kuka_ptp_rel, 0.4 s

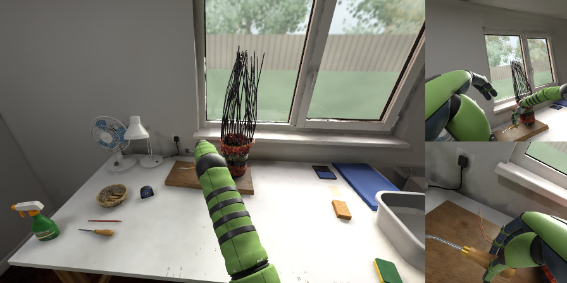R joints 8 59 -39 54 12 27 20, 816 -603 123, 10 9 -99, 67 -75 -1, 24, tips 16 24 147, 22 63 144, 6 63 144. L joints 15 31 21 64 50 78 -66, 666 149 559, -15 -72 -68, -42 67 -61, 118, tips 15 27 141, 23 -110 144, 6 -110 144. Torso joints 579. Head -40 29. Camera 44 -59 839, 67 -56 -49, -64 -77 0

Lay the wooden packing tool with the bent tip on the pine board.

R: PTP_REL {A1 4.59, A2 5.05, A3 1.78, A4 -6.51, A5 0.69, A6 0.08, A7 -0.70}
R: GRIP(9.1)
R: SET_thumb({thumb_x -1.5, thumb_y -0.2, thumb_z 0.2})
R: SET_middle({middle_x 0.2, middle_y 1.0, middle_z 0.6})
L: PTP_REL {A1 0.04, A2 -0.06, A3 0.00, A4 0.08, A5 0.02, A6 -0.01, A7 -0.04}
